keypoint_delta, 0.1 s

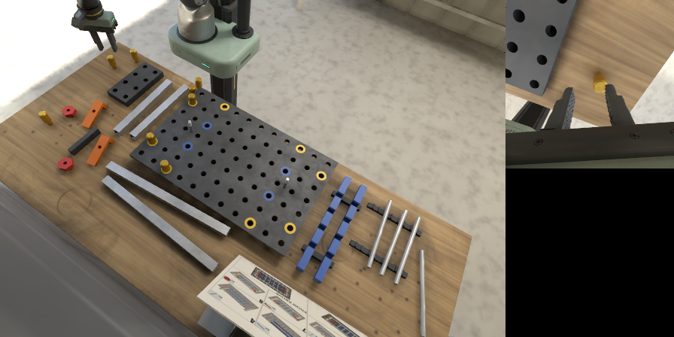R -459 698 857, 0 100 -1, -100 1 5, 38. Base. Camera 807, 6 87 49, 100 -7 0

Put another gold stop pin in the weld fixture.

R487514513499501501499500502
